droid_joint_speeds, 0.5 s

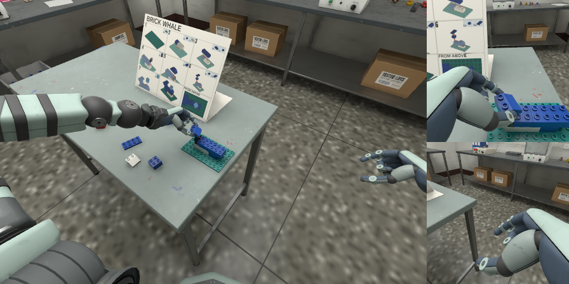R joints 156 81 37 126 39 -5 -18, 469 -228 953, 9 71 -70, 99 -12 1, 28, tips 12 11 104, 13 67 106, 5 37 62, -8 34 55. L joints 146 62 17 115 7 -4 -18, 518 223 889, 6 -70 -71, -99 -10 1, 16, tips 13 -19 104, 13 -59 105, 5 -36 56, -8 -34 51. Torso joints 602. Base. Camera 126 25 1332, 62 21 -76, 32 -95 0

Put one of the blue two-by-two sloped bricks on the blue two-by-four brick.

[0.01, 0.01, 0.00, 0.01, 0.01, 0.00, 0.00, 0.65, 0.000, 0.000, 0.000, 0.000, 0.000, 0.000, 0.000, 0.000, 0.000, 0.000, 0.000, 0.000, -0.41, -0.28, 0.17, -0.39, -0.32, -0.68, -0.28, 0.98, 0.000, 0.000, 0.000, 0.000, 0.000, 0.000, 0.000, 0.000, 0.000, 0.000, 0.000, 0.000, 0.000, 0.000, 0.000, 0.000]
